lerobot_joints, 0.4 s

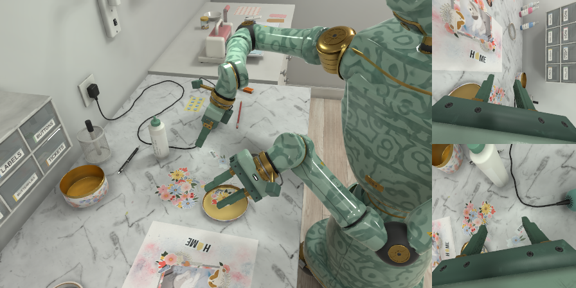R joints 79 77 -65 131 90 -101 131, 498 -360 844, 43 -15 -89, -67 -71 -20, 75. L joints 55 -9 -57 98 15 -95 137, 593 -125 864, 84 -28 -47, 27 -54 80, 43. Torso joints 179. Camera 828 335 1458, -36 -67 -64, -86 51 -5
{"right_j1.pos": 78.6, "right_j2.pos": 77.0, "right_j3.pos": -64.9, "right_j4.pos": 131.2, "right_j5.pos": 89.9, "right_j6.pos": -101.4, "right_j7.pos": 130.9, "right_grip.pos": 68, "left_j1.pos": 55.1, "left_j2.pos": -8.6, "left_j3.pos": -57.0, "left_j4.pos": 97.9, "left_j5.pos": 15.3, "left_j6.pos": -94.8, "left_j7.pos": 137.1, "left_grip.pos": 39, "t1.pos": 178.8}

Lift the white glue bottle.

{"right_j1.pos": 76.2, "right_j2.pos": 80.5, "right_j3.pos": -64.5, "right_j4.pos": 132.4, "right_j5.pos": 79.3, "right_j6.pos": -94.9, "right_j7.pos": 121.9, "right_grip.pos": 68, "left_j1.pos": 62.1, "left_j2.pos": -7.7, "left_j3.pos": -58.8, "left_j4.pos": 99.5, "left_j5.pos": 27.3, "left_j6.pos": -96.4, "left_j7.pos": 122.8, "left_grip.pos": 39, "t1.pos": 178.6}
